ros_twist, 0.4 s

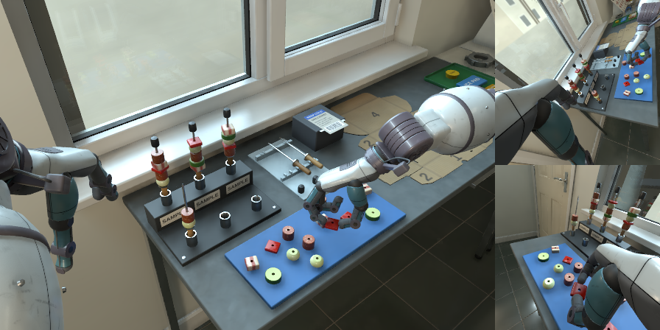R 523 -65 862, -13 32 -94, 93 38 1, 12, tips 24 34 134, 26 79 136, 9 54 87. L 693 384 1118, 0 0 -100, -54 84 0, 119, tips 22 14 152, 30 -130 154, 6 -130 154. Base. Camera 207 548 1576, 53 -57 -62, -75 -66 -3

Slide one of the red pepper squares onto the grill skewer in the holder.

right_twist: {linear: {x: 0.163, y: 0.127, z: 0.097}, angular: {x: 0.00, y: 0.01, z: 0.05}}
right_gripper: {position: 0.010}
right_thumb: {thumb_x: 0.000, thumb_y: 0.000, thumb_z: 0.000}
right_index: {index_x: 0.000, index_y: 0.000, index_z: 0.000}
right_middle: {middle_x: 0.000, middle_y: 0.003, middle_z: -0.004}
left_twist: {linear: {x: 0.000, y: 0.000, z: 0.000}, angular: {x: 0.00, y: 0.00, z: 0.00}}
left_gripper: {position: 0.119}
left_thumb: {thumb_x: 0.000, thumb_y: 0.000, thumb_z: 0.000}
left_index: {index_x: 0.000, index_y: 0.000, index_z: 0.000}
left_middle: {middle_x: 0.000, middle_y: 0.000, middle_z: 0.000}
cmd_vel: {linear: {x: 0.000, y: 0.000}, angular: {z: 0.000}}
